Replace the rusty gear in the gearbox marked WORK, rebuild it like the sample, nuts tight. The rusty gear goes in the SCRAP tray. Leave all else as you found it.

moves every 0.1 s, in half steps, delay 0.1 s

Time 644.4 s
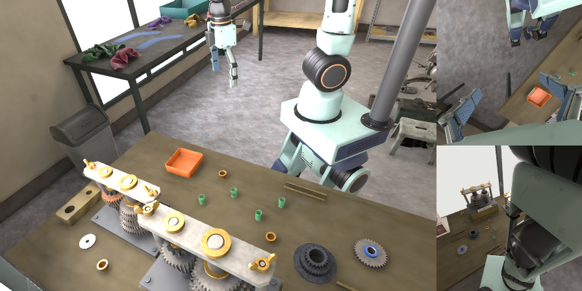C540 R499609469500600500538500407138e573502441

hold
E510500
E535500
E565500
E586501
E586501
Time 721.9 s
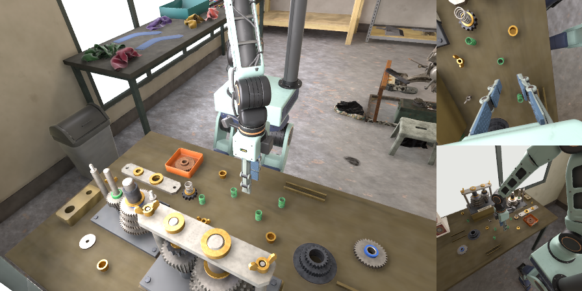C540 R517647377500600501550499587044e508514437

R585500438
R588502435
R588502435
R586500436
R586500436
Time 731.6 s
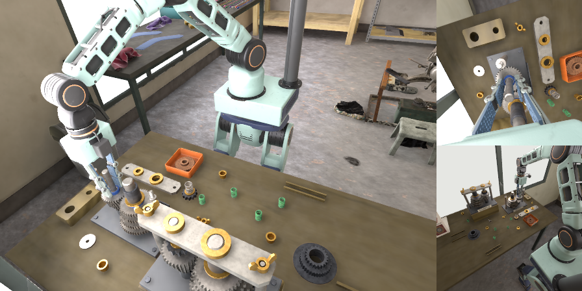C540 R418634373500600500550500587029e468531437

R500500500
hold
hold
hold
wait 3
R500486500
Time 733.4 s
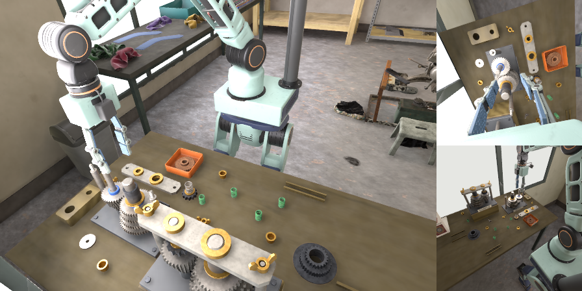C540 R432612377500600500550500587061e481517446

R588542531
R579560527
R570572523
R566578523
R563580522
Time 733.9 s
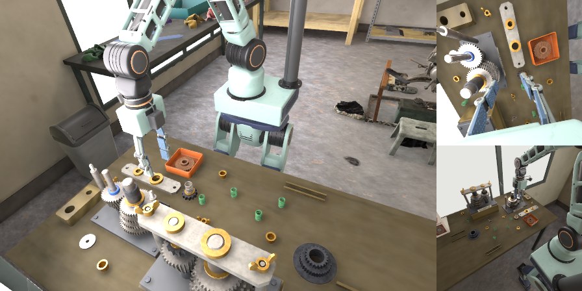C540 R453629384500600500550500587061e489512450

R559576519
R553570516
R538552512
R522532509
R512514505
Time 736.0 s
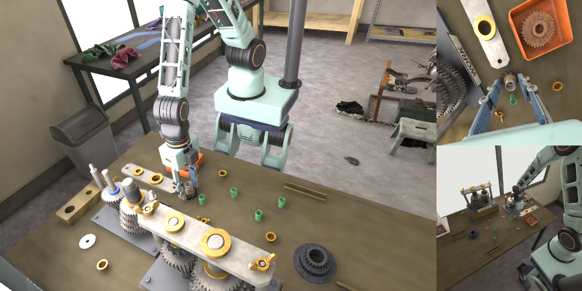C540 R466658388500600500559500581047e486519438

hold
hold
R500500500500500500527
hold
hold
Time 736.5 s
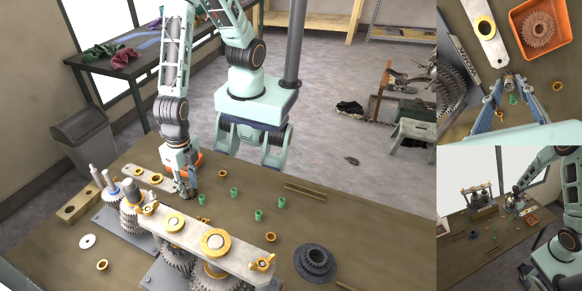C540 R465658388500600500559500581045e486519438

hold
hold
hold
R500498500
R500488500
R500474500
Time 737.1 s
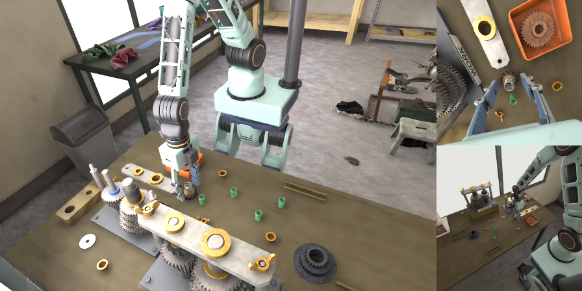C540 R465657388500600500559500581061e486519439

R500458500
R500448500
R500454500
R500468500
R500484500
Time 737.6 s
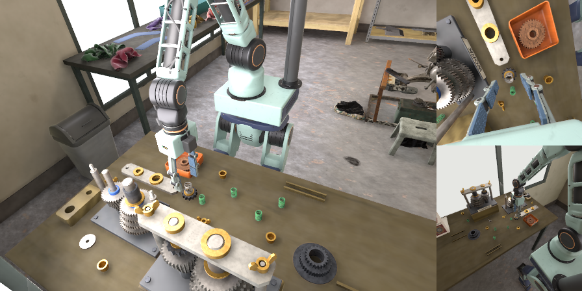C540 R466646388500600500559500581061e490514445

R500494500
hold
hold
R500508500500492500500
R500516500500486500500
R500528500500486500500
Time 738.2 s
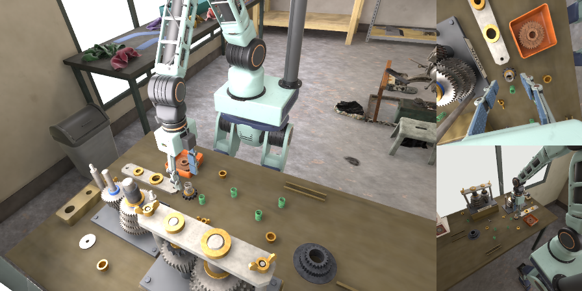C540 R465646388500600500556500583061e489514445

R500538500500488500500
R500552500500492500500
R500558500
R500548500
R500530500
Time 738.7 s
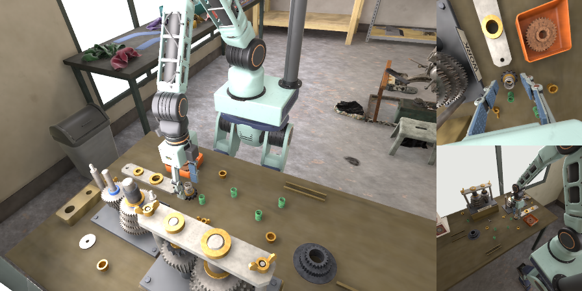C540 R466659388500600500550500587061e484520438

R500512500
hold
hold
R500500500500500500460
R500500500500500500460
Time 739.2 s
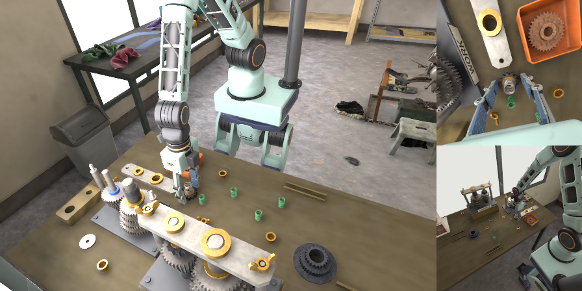C540 R466661388500600500550500587060e484521437

R500500500500500500460
R500500500500500500460
R500500500500500500490
R500500500500500500490
R500500500500500500490
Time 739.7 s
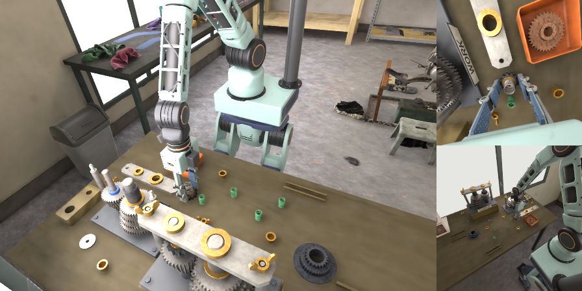C540 R466662388500600500550500587045e484521437

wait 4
R500492500
R500480500
R497462499
R495446498
R487432496
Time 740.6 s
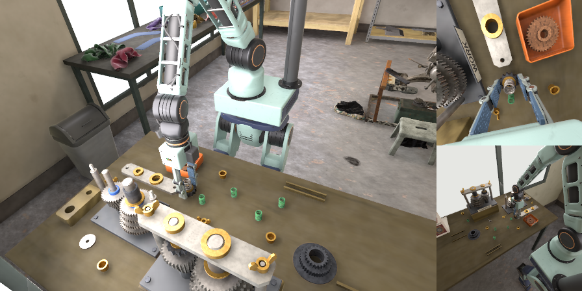C540 R465654388500600500550500587045e486517441

R478424493
R465424489
R456426484
R449430484
R446430483
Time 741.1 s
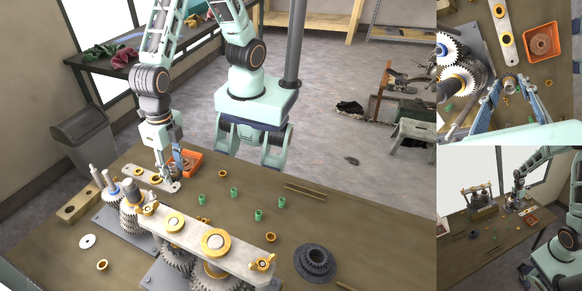C540 R455634385500600500550500587045e488513449

R443432482
R443434482
R443438482
R441440481
R443452482
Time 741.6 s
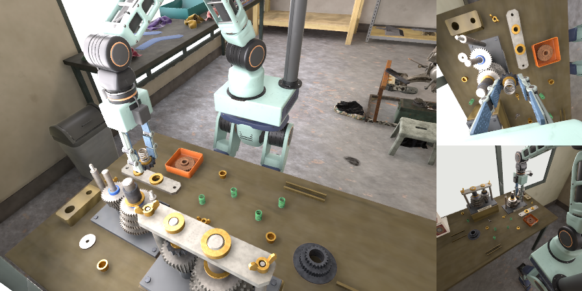C540 R440616380500600500550500587045e484515448

R452466484
R465480489
R480488492
R491496496
hold
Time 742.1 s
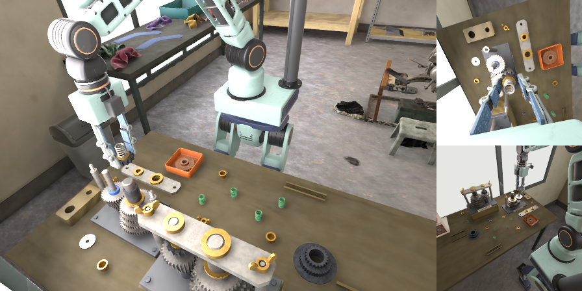C540 R431611377500600500550500587045e480518446

hold
hold
R495500498
R487500496
R470502490
R460504487
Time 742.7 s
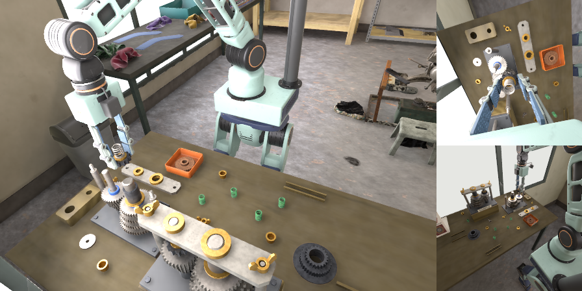C540 R428611376500600500550500587045e478520445

R456506484
R459506485
R468504490
R478504493
R490506498
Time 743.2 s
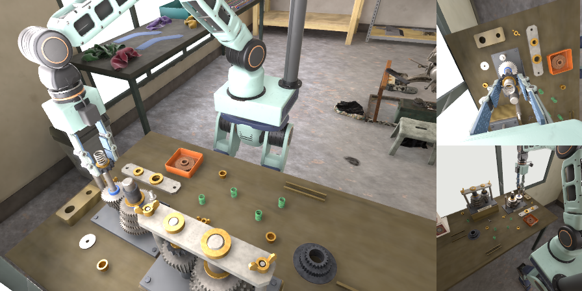C540 R419612373500600500550500587045e472526440

R498510501
R500516500
R500520500
R500522500
R500524500
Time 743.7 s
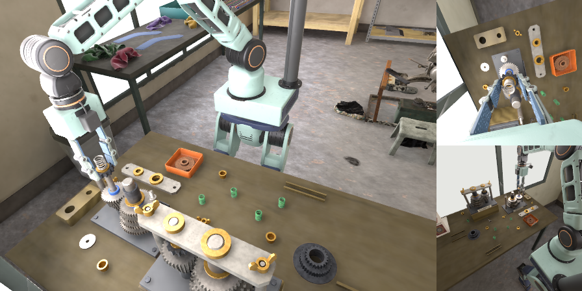C540 R418617373500600500550500587045e471527440

R500532500
R502540499
R502544499
R500542500
R500538500
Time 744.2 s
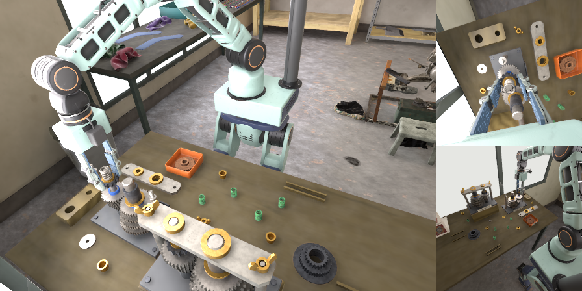C540 R418628373500600500550500587045e469529438

R500530500
R500522500
R500514500
hold
hold
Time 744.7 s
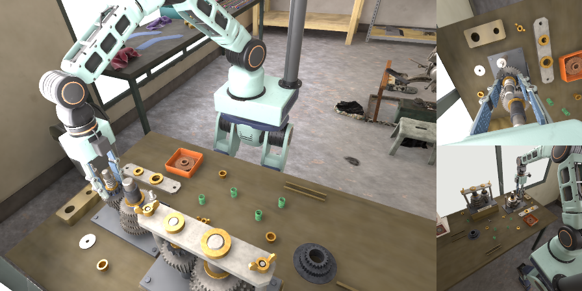C540 R418633373500600500550500587045e468531437

R500502500
hold
R500502500500500500512
hold
R500500500
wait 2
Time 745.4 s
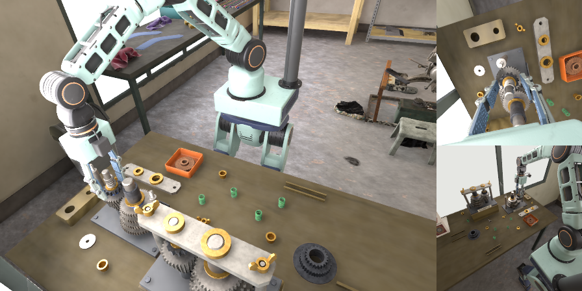C540 R418633373500600500550500587058e468531437

R500498500
hold
hold
hold
R500486500
R500470500
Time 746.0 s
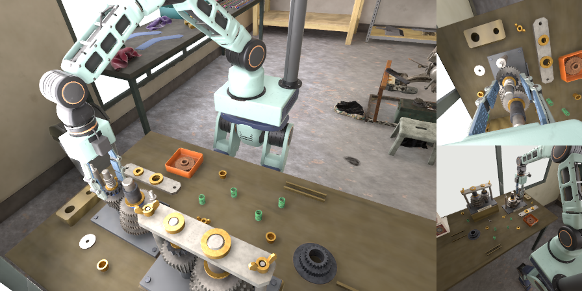C540 R418632373500600500550500587058e468530438

R500444500
R501428502
R503424505
R505434513500500500506
R507456532
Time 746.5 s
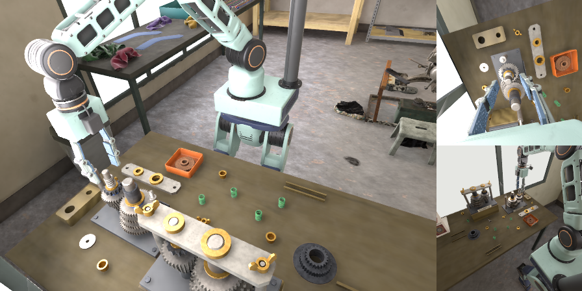C540 R419614374500600500550500587058e472525441

R513482552
R519510571
R521536581
R520560579
R517576568
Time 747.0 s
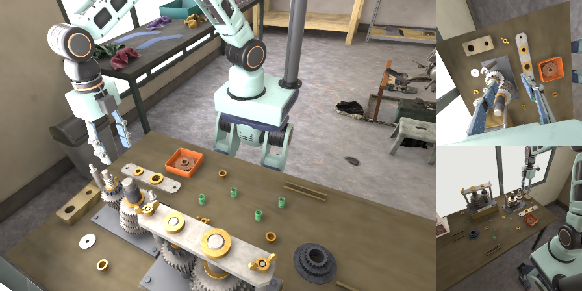C540 R424619392499600499550501587064e479516453

R516586557
R515590551
R513588547
R510578542
R507558532
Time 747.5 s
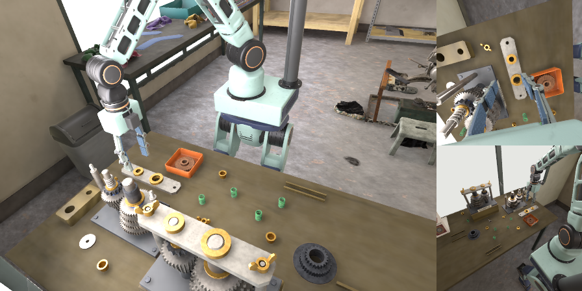C540 R427643406500600500550500587064e476517455

R506536520
R503516510
hold
hold
hold
R499514498
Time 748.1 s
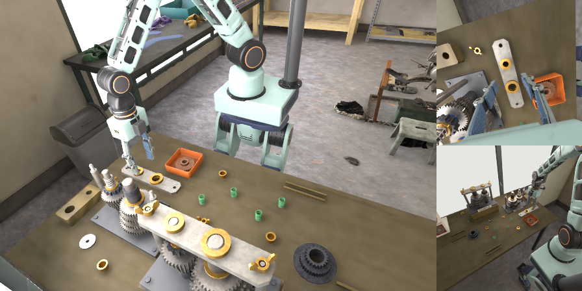C540 R428647409500600500550500587064e474518455

R499532498
R502552499
R502562499
R500550500
R500532500
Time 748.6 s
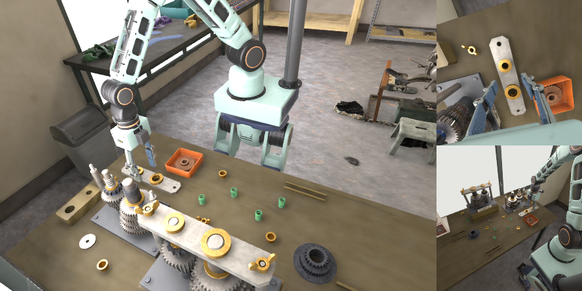C540 R428659408500600500550500587064e468523450

R500512500500500500500
hold
hold
R500500500500500500460
R500500500500500500460
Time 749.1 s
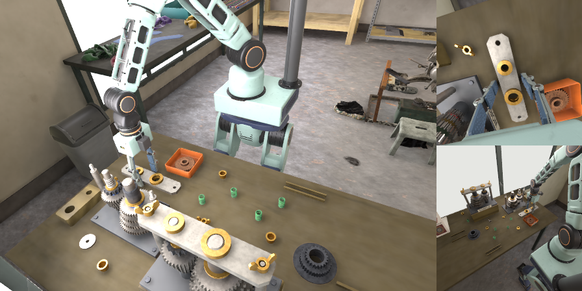C540 R428661408500600500550500587063e467524449

R500500500500500500460
R500500500500500500460
R500500500500500500490
R500500500500500500490
R500500500500500500490
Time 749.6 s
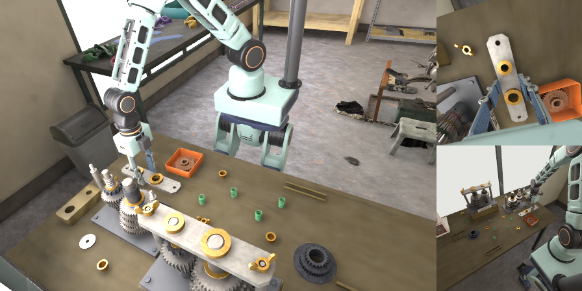C540 R428661408500600500550500587048e467524449

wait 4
R500486500e512492501
R500468500e519484506
R502442495
R503420487
R506410472
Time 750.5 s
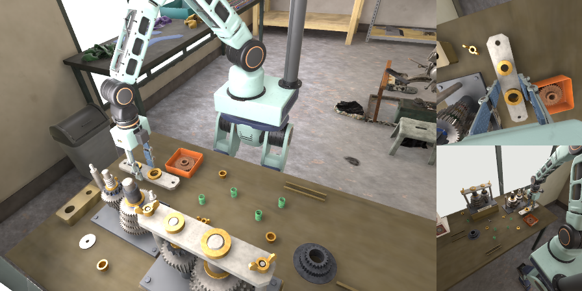C540 R428650407500600500550500587048e473519452

R508410458
R510412445
R511412438
R512414435
R512418435
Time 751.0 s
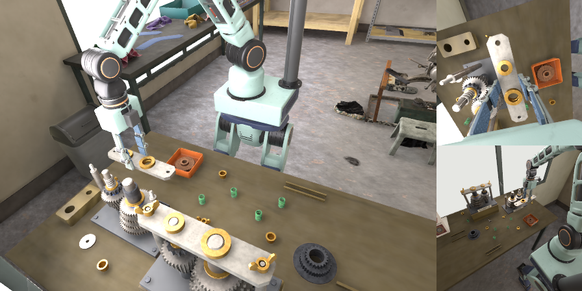C540 R431627393500600500550500587048e481515452

R511422438
R509430444
R507448456
R506468472
R503486487
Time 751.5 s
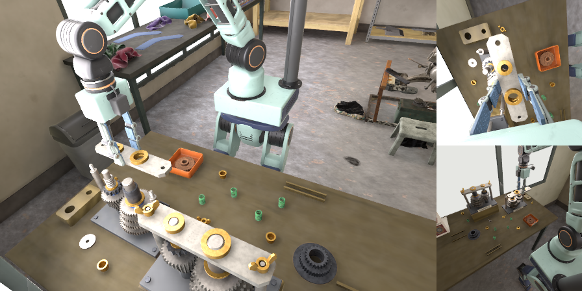C540 R433611380500600501550499587048e482516448

hold
hold
R493498490
R486500478
R478504462
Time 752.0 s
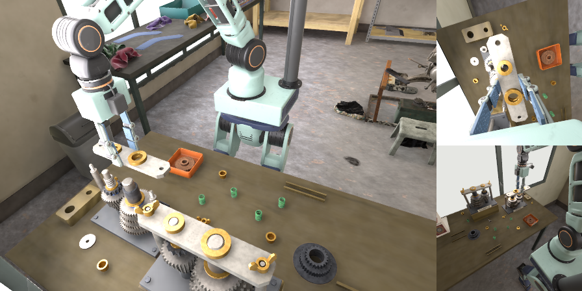C540 R432610377500600500550500587048e481518446

R471508452
R475506456
R484504472
R492506488
R498512496
